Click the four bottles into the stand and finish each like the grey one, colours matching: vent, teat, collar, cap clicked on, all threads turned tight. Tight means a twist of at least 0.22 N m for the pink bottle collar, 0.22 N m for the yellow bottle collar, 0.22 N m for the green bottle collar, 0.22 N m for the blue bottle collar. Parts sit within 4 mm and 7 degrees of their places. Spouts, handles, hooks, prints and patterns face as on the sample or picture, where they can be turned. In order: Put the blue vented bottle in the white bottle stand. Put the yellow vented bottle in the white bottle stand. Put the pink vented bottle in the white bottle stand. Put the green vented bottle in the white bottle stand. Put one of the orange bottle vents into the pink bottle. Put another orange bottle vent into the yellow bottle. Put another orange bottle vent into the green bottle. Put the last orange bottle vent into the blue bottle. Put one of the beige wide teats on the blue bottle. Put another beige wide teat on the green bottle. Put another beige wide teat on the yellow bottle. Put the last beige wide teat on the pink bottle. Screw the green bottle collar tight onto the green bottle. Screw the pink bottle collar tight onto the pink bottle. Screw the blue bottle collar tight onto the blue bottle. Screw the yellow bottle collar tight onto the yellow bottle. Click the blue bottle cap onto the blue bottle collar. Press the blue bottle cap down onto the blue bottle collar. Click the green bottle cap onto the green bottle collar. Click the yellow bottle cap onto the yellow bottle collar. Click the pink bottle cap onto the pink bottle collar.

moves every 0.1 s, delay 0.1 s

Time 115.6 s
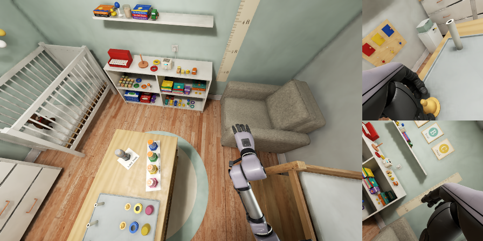C561 R584659311530582549482455587096t515488623i526605624m505606625r484606622l460602603e588647189 L405746146500600500562500578034t515478624i523429625m505429625r489460566l473462560e449630134

L500505500t500496500i500505500m500505500
Lt500496500i500505500m500505500
L500500500t500495500i500505500m500505500
Lt500495500i500505500m500505500
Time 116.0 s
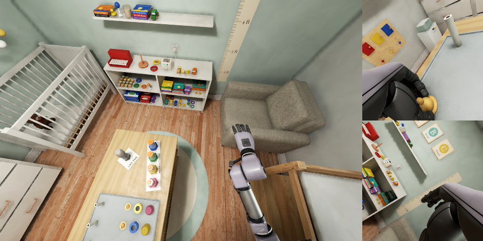C561 R584659311530582549482455587096t515488623i526605624m505606625r484606622l460602603e588647189 L405748146500600500562500578023t515474625i522435625m505435625r489460566l473462560e450631135

Lt500495500i500505500m500505500
Lt500500499i500500499m500503500
Lt500494498i500502499m500502499r500500499
L500499501500501500500t501489497i500504499m500503498r500500497l500500498
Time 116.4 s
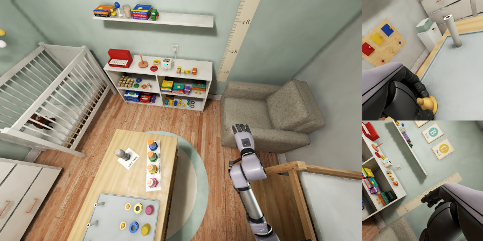C561 R584659311530582549482455587096t515488623i526605624m505606625r484606622l460602603e588647189 L405748146500600500562500578021t515474625i522436625m505438626r489460566l473462560e450631135

L499490505500502500500t501486497i499506499m500504498
L498481510500503500500t501488497r500500497l500500497
L495476523500506500500i499507498m500506497r500500497
L493476535500510500500l500500498
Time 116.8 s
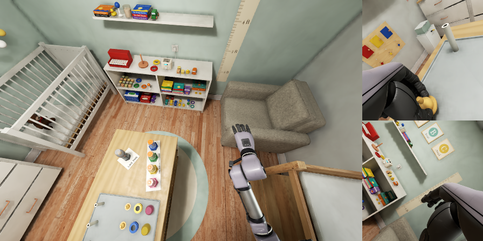C561 R584659311530582548482455587096t515488623i526605624m505606625r484606622l460602603e588647189 L404741151500600500566500575019t515471624i522436626m505437625r489460562l473462557e449628131

L492477542500513500500r500500497l500500498
L491478543500513500500
L491479543501512500500m500505498r500499497l500500498
L492479542501512500500
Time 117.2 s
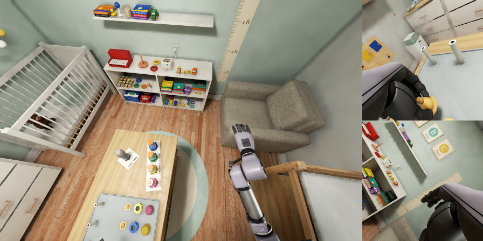C561 R584659311530582549482455587096t515488623i526605624m505606625r484606622l460602603e588647189 L401732167500600500577500563019t515471624i522437625m505438625r489460559l473462555e448627131

L494482535500511500500r500499498l500499498
L495486525500508500500
L497492514r500499498l500499498
hold
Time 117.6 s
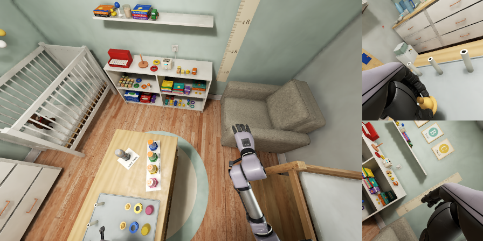C561 R584659311530582549482455587096t515488623i526605624m505606625r484606622l460602603e588647189 L399725181500600500585500552019t515471624i522437625m505438625r488458557l473461552e445629133

hold
Lr500499500l500499499
hold
B502493500
B506482499
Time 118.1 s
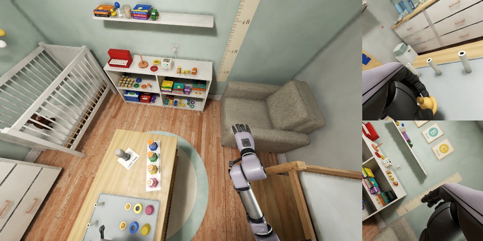C561 R585659311530582548482455587096t515488623i526605624m505606625r484606622l460602603e589647189 L399725181500600500585500552019t515471624i522437625m505438625r488457556l472460551e446629133

L502501501500501500500 B511469499
B516458499
B519449499
B521443499
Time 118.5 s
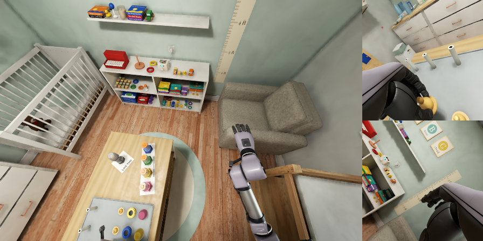C561 R581658315529582549480455587096t515488623i526605624m505606625r484606622l460602603e585647191 L398724181500600500585500553019t515471624i522437625m505438625r488457556l472460551e443628133

L502501501 B521442499
B520442499
B519446499
B517451499
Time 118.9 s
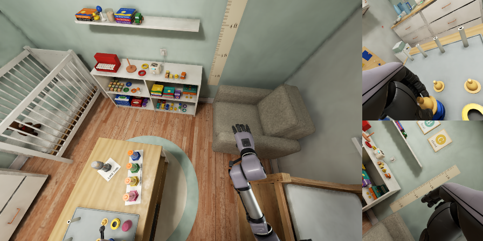C561 R582657312530582549481455587096t515488623i526605624m505606625r484606622l460602603e586645190 L397723181500600500585500552019t515471624i522437625m505438625r488457556l472460551e444627133

B514461499
B510473499
B505486500
hold
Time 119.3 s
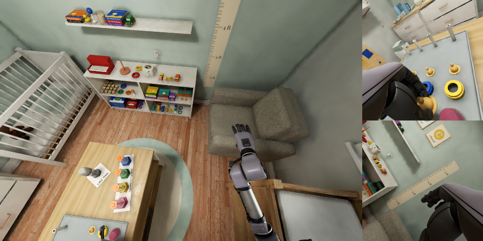C561 R578659312530582549482455587096t515488623i526605624m505606625r484606622l460602603e582648189 L393726181500600500586500552019t515471624i522437625m505438625r488457556l472460551e440629133

hold
hold
hold
hold
L496497514
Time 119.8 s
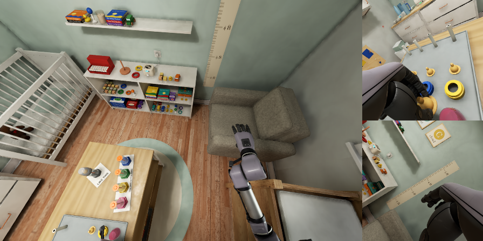C561 R577660313530582549481455587096t515488623i526605624m505606625r484606622l460602603e581649191 L392727182500600500586500552019t515471624i522437625m505438625r488457556l472460551e439630135

L492494529
L487490542
L484488548
L482488551
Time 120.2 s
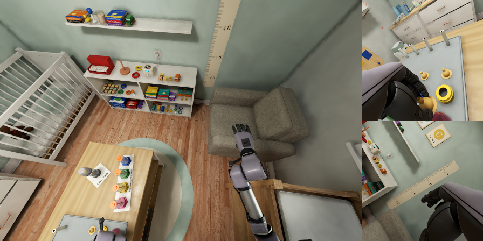C561 R577660313530582549481455587096t515488623i526605624m505606625r484606622l460602603e581649191 L388724195500600500586500552019t515471624i522437625m505438625r488457556l472460551e435637143

L483488553
L486488553
L487488554
L489488555
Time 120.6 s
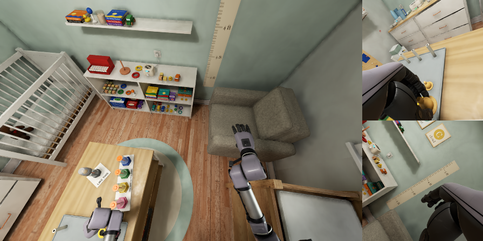C561 R577660313530582549481455587096t515488623i526605624m505606625r484606622l460602603e581649191 L381719218500600500586500552019t515471624i522437625m505438625r488457556l472460551e430646160

L492488553500499500500
L494489555
L496489556
L498489556
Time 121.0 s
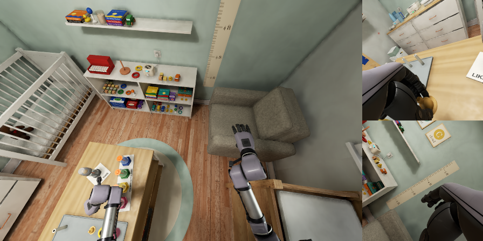C561 R577660313530582549481455587096t515488623i526605624m505606625r484606622l460602603e581649191 L378714241500600500585500553019t515471624i522437625m505438625r488457556l472460551e430653182

L501490555
L504491555
L507492555
L510494554
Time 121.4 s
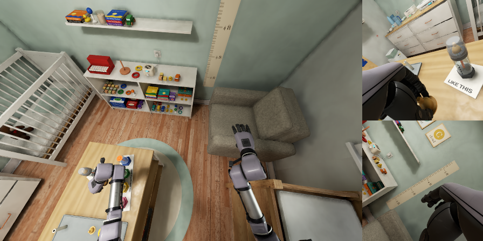C561 R577660313530582549481455587096t515488623i526605624m505606625r484606622l460602603e581649191 L379710262500600500585500553019t515471624i522437625m505438625r488457556l472460551e432654200

L512495554
L515498553
L517502549
L516509538
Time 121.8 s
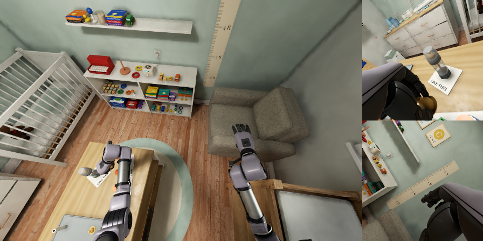C561 R577660313530582549481455587096t515488623i526605624m505606625r484606622l460602603e581649191 L384708285500600500585500553019t515471624i522437625m505438625r488457556l472460551e437650224

L512514525
L506510512500499500500
hold
L500501500
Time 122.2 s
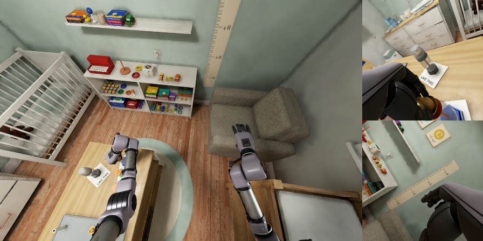C561 R577660313530582549481455587096t515488623i526605624m505606625r484606622l460602603e581649191 L389712297500600500585500553019t515471624i522437625m505438625r488457556l472460551e440644237

hold
hold
L500505500500500503500
L501510499501501504500
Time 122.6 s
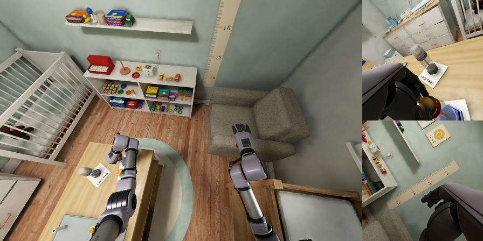C561 R577660313530582549481455587096t515488623i526605624m505606625r484606622l460602603e581649191 L389712297500600500585500553019t515471624i522437625m505438625r488457556l472460551e440644237

L502511499501501503500
L501508499
L500504501
Li499508498m500504499
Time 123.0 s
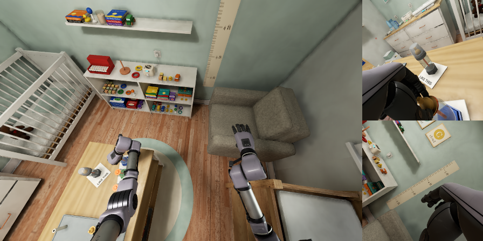C561 R577660313530582549481455587096t515488623i526605624m505606625r484606622l460602603e581649191 L389716297496600501585503552019t515471624i522437625m505438625r488457556l472460551e441644237

hold
L500500499
hold
hold
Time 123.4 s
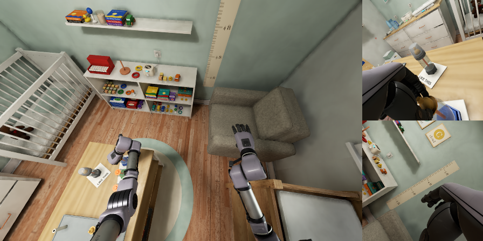C561 R577660313530582549481455587096t515488623i526605624m505606625r484606622l460602603e581649191 L389717297496600501585503552019t515471624i522437626m505437625r488457556l472460551e441644237

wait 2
Lt501495499i500504499m500503499
L500501500t501500500i500501500m500501500
Lt500501500i500499500m500499500
Li500499500
Lt500501500i500499500m500498500
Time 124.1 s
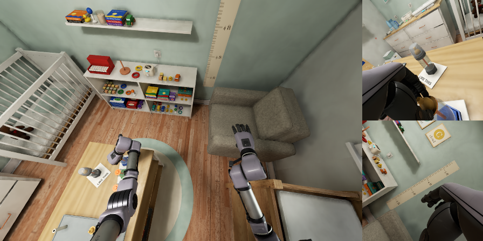C561 R577660313530582549481455587096t515488623i526605624m505606625r484606622l460602603e581649191 L389717297496600501585503552022t515473624i522436626m505436625r488457556l472460551e441644237

Li500499500m500498500
Lt500505500i501494500m500495500
Lt500508500i501490500m500491500r500502504l500501504
Lt500508500i501490500m500491500r500503507
Lt500504500i501495500l500501505
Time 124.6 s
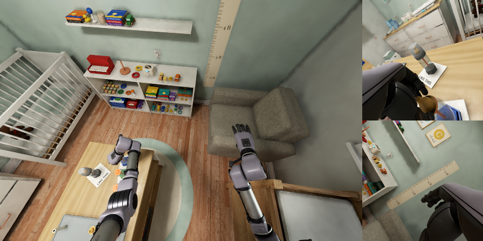C561 R577660313530582549481455587096t515488623i526605624m505606625r484606622l460602603e581649191 L389717297496600501585503552038t515480624i523426626m505427626r488459560l473461554e441644238

Lr500501505l500501505
Lr500500504
Ll500501503
hold
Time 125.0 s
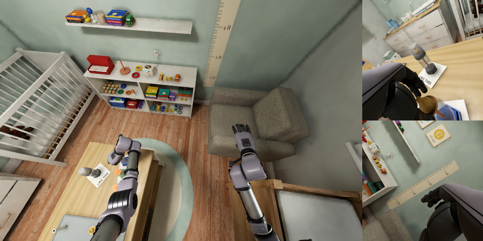C561 R577660313530582549481455587096t515488623i526605624m505606625r484606622l460602603e581649191 L389717297496600501585503552042t515482624i523425626m505425626r489460565l473462558e441644238

hold
hold
L500495497
L501485493
L503482480
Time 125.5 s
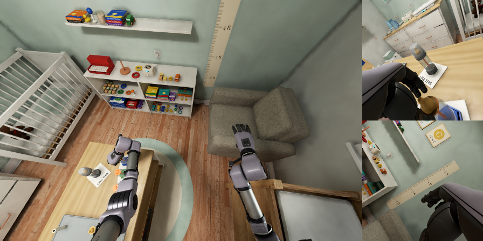C561 R577660313530582549481455587096t515488623i526605624m505606625r484606622l460602603e581649191 L389714296496600501585503552042t515482624i523425626m505425626r489460566l473463559e442646235

L504488462
L503496449
L501500445
L499502447499500499500
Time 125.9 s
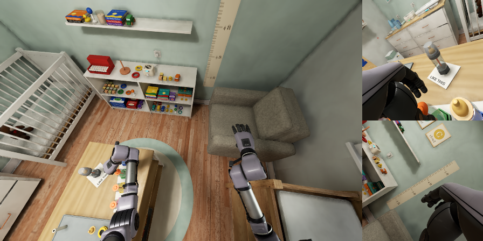C561 R577660313530582549481455587096t515488623i526605624m505606625r484606622l460602603e581649191 L390711277496600501585503552042t515482624i523425626m505425626r489460566l473463559e444653214

L496503448
L493504448
L491506448
L489507448500499499500
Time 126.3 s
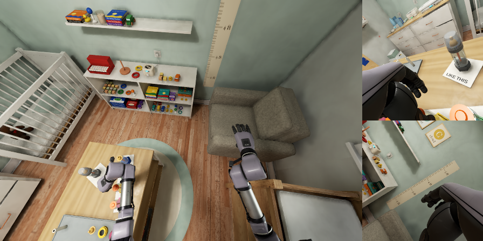C561 R577660313530582549481455587096t515488623i526605624m505606625r484606622l460602603e581649191 L388712254497600500585503552042t515482624i523425626m505425626r489460566l473463559e441655192

L486507450
L484507451
L483509450
L481510451
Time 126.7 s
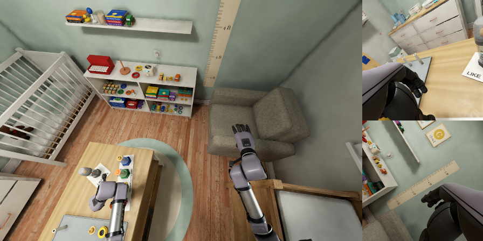C561 R577660313529582549481455587096t515488623i526605624m505606625r484606622l460602603e581649191 L382716233498600500585502553042t515482624i523425626m505425626r489460566l473463559e433651172

L479511453499500499500
L477512455
L476514456
L475516457
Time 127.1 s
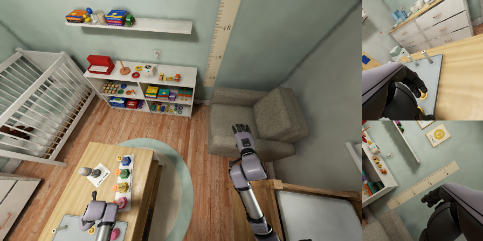C561 R577660313529582549481455587096t515488623i526605624m505606625r484606622l460602603e581649191 L372721213498600500585501553042t515482624i523425626m505425626r489460566l473463559e423642157

L472519459500500499500
L472522463
L472526466
L478529474
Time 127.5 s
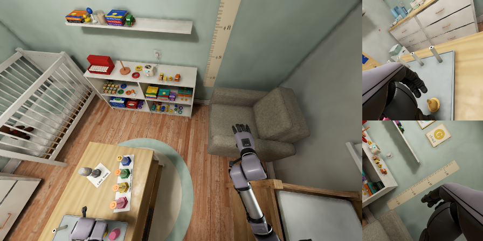C561 R577660313530582549481455587096t515488623i526605624m505606625r484606622l460602603e581649191 L360731197500600500585500553042t515482624i523425626m505425626r489460566l473463559e415636152

L485527485
L493521493
L498510498500500500500
L500502500
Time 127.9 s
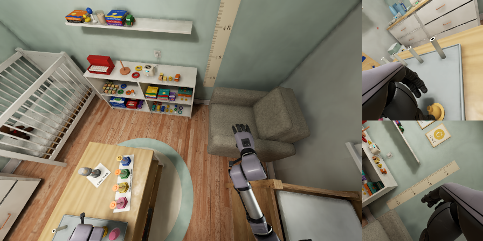C561 R577660313530582549481455587096t515488623i526605624m505606625r484606622l460602603e581649191 L356739193500600500585500553042t515482624i523425626m505425626r489460566l473463559e416639156

hold
hold
L501511498t500496500i500505500m500504500
L502521496t500495500i499507500m500505500
L503523498t500495500i499507500m500505500
